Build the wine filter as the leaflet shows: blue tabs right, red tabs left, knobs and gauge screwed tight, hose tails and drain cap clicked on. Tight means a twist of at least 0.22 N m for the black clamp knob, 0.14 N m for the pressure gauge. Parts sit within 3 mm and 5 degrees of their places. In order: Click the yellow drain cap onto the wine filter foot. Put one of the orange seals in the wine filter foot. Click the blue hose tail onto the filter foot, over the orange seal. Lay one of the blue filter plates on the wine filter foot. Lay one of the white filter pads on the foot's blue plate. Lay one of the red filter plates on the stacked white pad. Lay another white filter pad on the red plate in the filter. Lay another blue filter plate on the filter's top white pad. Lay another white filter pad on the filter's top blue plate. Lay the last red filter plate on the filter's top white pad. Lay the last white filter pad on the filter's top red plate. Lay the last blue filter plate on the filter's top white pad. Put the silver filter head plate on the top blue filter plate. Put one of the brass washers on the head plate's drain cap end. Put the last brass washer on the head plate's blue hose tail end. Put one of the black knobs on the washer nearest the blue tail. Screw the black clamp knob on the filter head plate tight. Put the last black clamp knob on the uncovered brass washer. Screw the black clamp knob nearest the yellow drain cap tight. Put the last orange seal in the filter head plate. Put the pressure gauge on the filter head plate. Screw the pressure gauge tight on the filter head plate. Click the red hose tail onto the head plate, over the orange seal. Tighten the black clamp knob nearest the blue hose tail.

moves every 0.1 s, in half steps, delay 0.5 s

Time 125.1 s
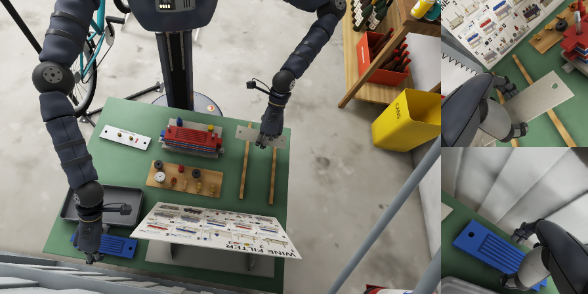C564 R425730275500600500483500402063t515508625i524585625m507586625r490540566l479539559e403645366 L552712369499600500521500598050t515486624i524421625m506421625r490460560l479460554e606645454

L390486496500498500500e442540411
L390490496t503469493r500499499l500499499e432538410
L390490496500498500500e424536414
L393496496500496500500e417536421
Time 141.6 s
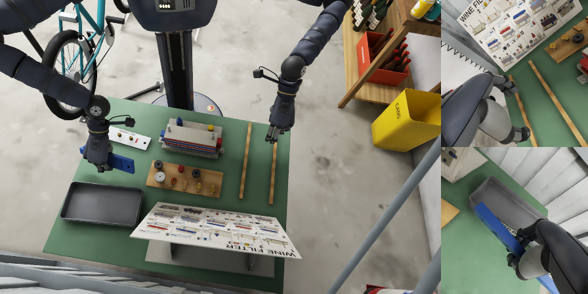C564 R419725341500600500485500401000t517543620i524559624m506555623r490543555l478542551e360631386 L559699366500600500514500599065t515493624i524413625m507413625r490460566l479461559e608638456

R504516495500494503500e505512497
R504516495500496503500e506520500
R501516496500496503500e506518500
R503510497e503510500
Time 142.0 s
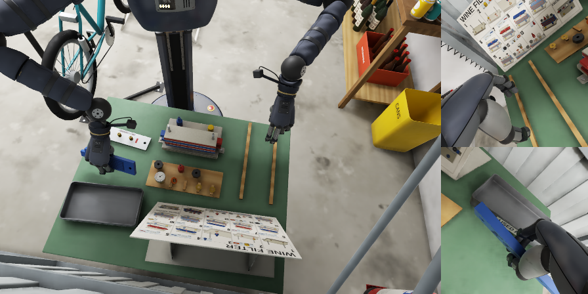C564 R420728340498600500487500401000t517543620i524559624m506555623r490543555l478542551e362632384 L559699366500600500514500599065t515493624i524413625m507413625r490460566l479461559e608638456

R503506497502498501500t501505499i498492498m500498499
Rt500502499i499497499m500499499
Rt500499500i500501500m500501500
Rt500498500i500501500m500502500
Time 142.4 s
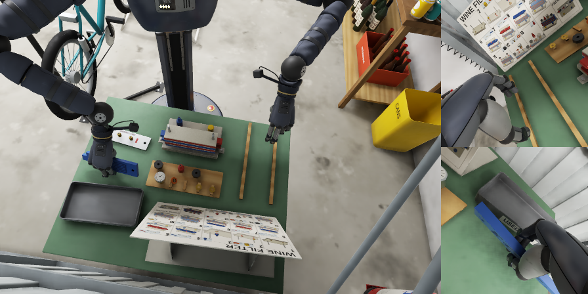C564 R421732339496600500492500400000t517543620i524559624m506555623r490543555l478542551e363635383 L559699366500600500514500599065t515493624i524413625m507413625r490460566l479461559e608638456

R499500502t500497500i500502499m500503499
Rm500502499
Rm500501500
hold
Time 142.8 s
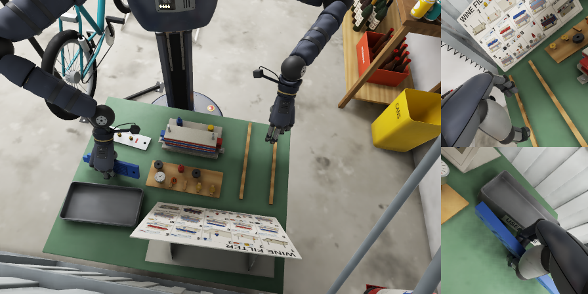C564 R421733338495600501493501400001t517542620i524560625m507556624r490543556l478542551e364636383 L559699366500600500514500599065t515493624i524413625m507413625r490460566l479461559e608638456

Rt499495502i501504501m500506501r500500501l500499501
R502500501t499491503i500506501m500508501r500498504l501497503
R502498504t499489503i500506501m499510501r500499503l500499503
R500498506t499488502i499508501m499511501r500498506l501499505
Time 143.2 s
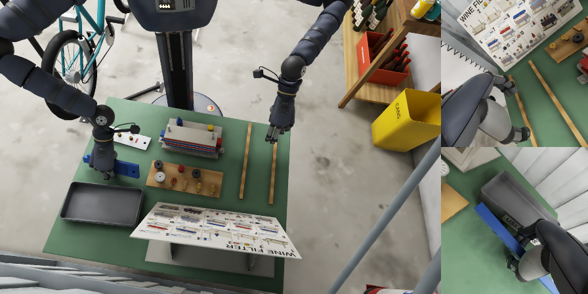C564 R421733338495600501493501400007t517539621i524562624m507559623r490543556l478542551e364636383 L559699366500600500514500599065t515493624i524413625m507413625r490460566l479461559e608638456

R500498506t499490501m499507500r500499505l501499504
R500500506t499488500i499509499m500505500r500500504l500500503
R499500507t500493500i500503499m501501500r500500502l500500502
R499500507t500493500i500504499m501504500r500500502l500500502
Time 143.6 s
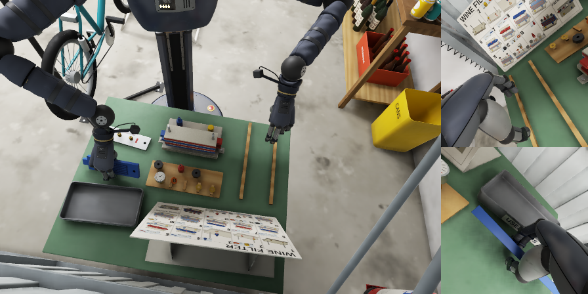C564 R421733338495600501493501400020t516532623i524568625m507566625r490542558l478540553e364636383 L559699366500600500514500599065t515493624i524413625m507413625r490460566l479461559e608638456

R499500507i500502500m500504500
R500500506t500493500i500505500m500506500
R502500507t500495500r500499501
R501500508t500492500i500506500m500507500
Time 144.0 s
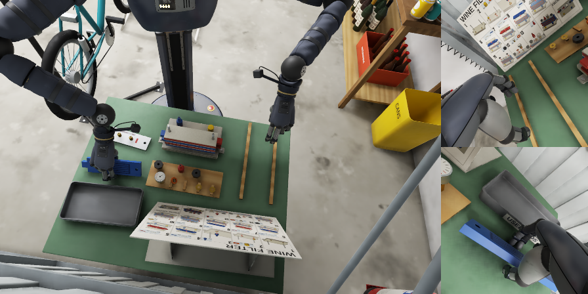C564 R421733340495600501493501400043t515518624i523577625m506575625r490541564l478540557e363636383 L559699366500600500514500599065t515493624i524413625m507413625r490460566l479461559e608638456

R499500507t500496500m500504500
R499500507t500495500i500507500m500507500
R499500507t500498500i500504500m500504500
R499500507t500494500i500507500m500507500
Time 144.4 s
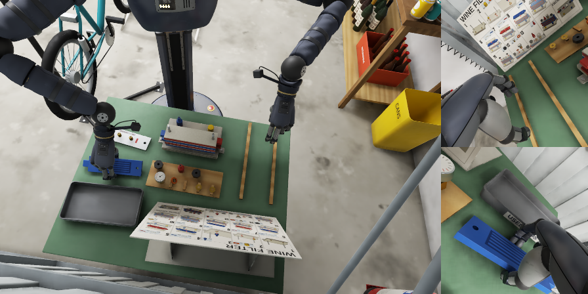C564 R421733341495600501493501400055t515511624i523581625m506581625r490541565l478539559e363636384 L559699366500600500514500599065t515493624i524413625m507413625r490460566l479461559e608638456

R500500506
R502500504
Rt500499500
R500496500498500499500
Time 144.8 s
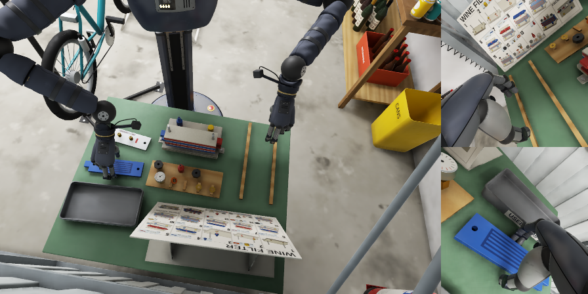C564 R421733343495600501493501400068t515505624i523588625m506588625r490540566l478539559e363637384 L559699366500600500514500599065t515493624i524413625m507413625r490460566l479461559e608638456

R500492500
R499488502500500497500
R499484502500500494500
R500480500
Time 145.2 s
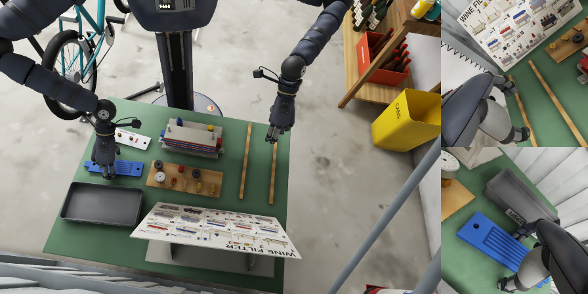C564 R421733344495600501493501400079t515500624i523593625m506593625r490540566l478539559e362637384 L559699366500600500514500599065t515493624i524413625m507413625r490460566l479461559e608638456

R500480500498500496500
R498486499
R498492499500500497500
R500496500
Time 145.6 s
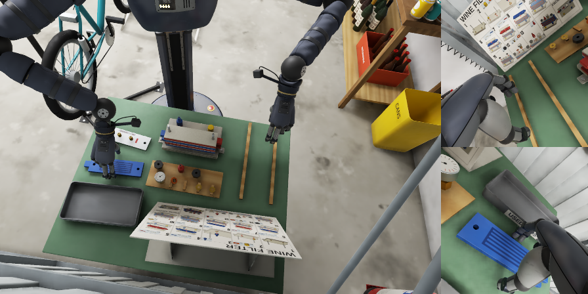C564 R421731344497600501493500400079t515500624i523594625m506593625r490540566l478539559e361636386 L559699366500600500514500599065t515493624i524413625m507413625r490460566l479461559e608638456

hold
hold
R500502497t500505500i500495500m500496500
R501504493i500494500m500495500
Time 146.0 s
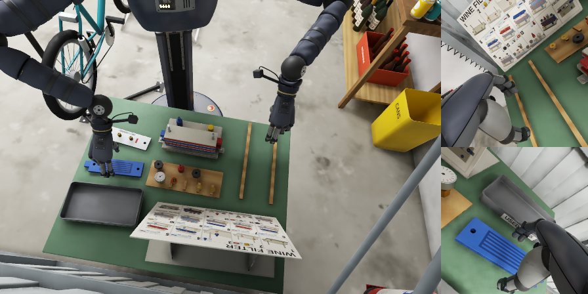C564 R421728344499600500493500400079t515500624i523594625m506593625r490540566l478539559e359634388 L559699366500600500514500599065t515493624i524413625m507413625r490460566l479461559e608638456

R501504490500502500500t500505500i500494500m500495500
R501504490t500505500i500496500m500495500
R500506494500502500500t500508500i500495500r500500499l501500500e506498492
R500508500t500503500i500499500r500501500
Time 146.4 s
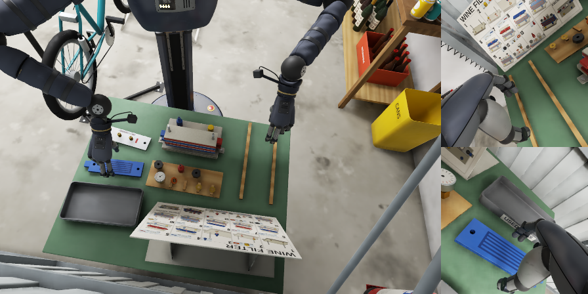C564 R421728343500600500493500400077t515501624i523592625m506593625r490540566l478539559e359634388 L559699366500600500514500599065t515493624i524413625m507413625r490460566l479461559e608638456

R500514500
R500522500
R500522500
R500516500
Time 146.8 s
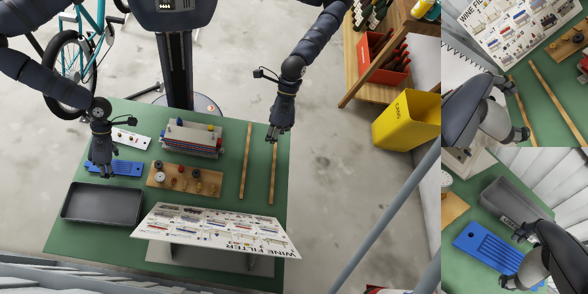C564 R421729342500600500492500400063t515508624i523585625m506586625r490540566l478539559e360635386 L559699366500600500514500599065t515493624i524413625m507413625r490460566l479461559e608638456

hold
hold
Rt500504500i500495500m500496500
Rt500505500i500494500m500495500
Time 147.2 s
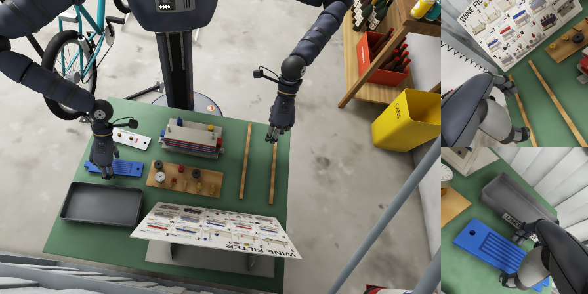C564 R421733342500600500492500400061t515509624i523585625m506585625r490541566l479539559e361636385 L559699366500600500514500599065t515493624i524413625m507413625r490460566l479461559e608638456

Rm500495500
Rt500504500i500499500m500495500
Rt500499500m500495500
Rt501510499i500495500m500496499r500500499
Rt502522497i499489499m500491498r500500497l500500497
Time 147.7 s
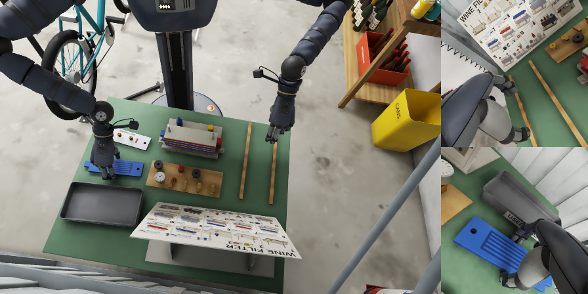C564 R422734342500600500492500400057t515511624i523583625m506583625r490541566l479539559e362637385 L559699366500600500514500599065t515493624i524413625m507413625r490460566l479461559e608638456

R500490500t502532493i499485498m499487496
R502478501r500500497
R510458503t502531493i499483498m500485497r500500497l501501498
R519442508l501501498e494474500
R536434513500502500500r500500497l500501498e506476490
R554436520e518480479
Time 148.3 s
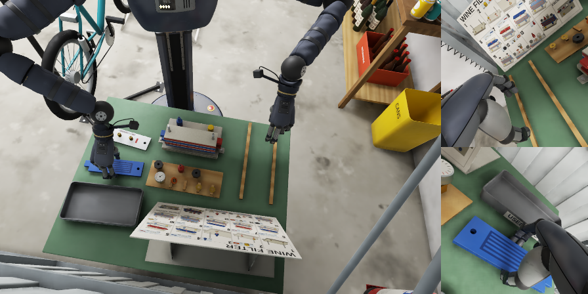C564 R421734342500600500492500400051t515514624i523580625m506580625r490540564l479540557e361637385 L559699366500600500514500599065t515493624i524413625m507413625r490460566l479461559e608638456

R574442527m499485496r500501497l500500498e537492466
R585448530500502500500e550496456
R589454534500504500500r500501498l500501498e567500449
R591454535e573498449
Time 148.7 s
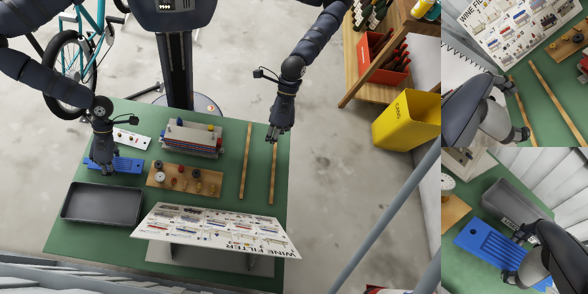C564 R424724343500600500491500400050t515514624i524579626m507579625r490540561l479541555e360632385 L559699366500600500514500599065t515493624i524413625m507413625r490460566l479461559e608638456

R594454535500502500500r500501498e585498449
R594454535e590496453
R591456535502502501500e595500460
R591456535502504501500e598500465
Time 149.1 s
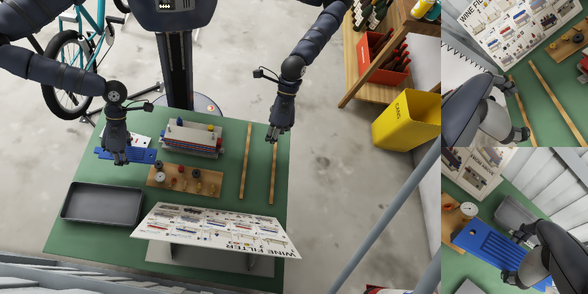C564 R440712349500600499490499401050t515514624i524579626m507579625r490541558l479541553e371631377 L559699366500600500514500599065t515493624i524413625m507413625r490460566l479461559e608638456

R591458535e603498472
R589462534500502500500e602496479
R582476530500502500500e593502487
R569496527e580510495
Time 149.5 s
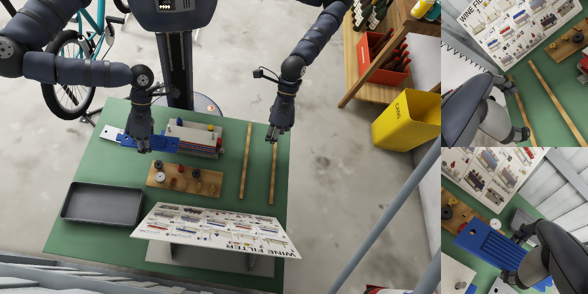C564 R460702356500600499488499401050t515514624i524579626m507579625r490542556l478542551e389631367 L559699366500600500514500599065t515493624i524413625m507413625r490460566l479461559e608638456

R548520520501502498500
R528536511
R512534505
R502522501
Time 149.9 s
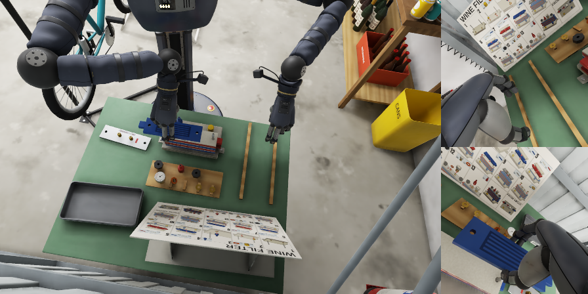C564 R479694363500600500486500401050t515514624i524579626m507579625r490542556l478542551e411631362 L559699366500600500514500599065t515493624i524413625m507413625r490460566l479461559e608638456

R499510502
Rt504531493i498484497r499501500l500500499
R500500500
hold
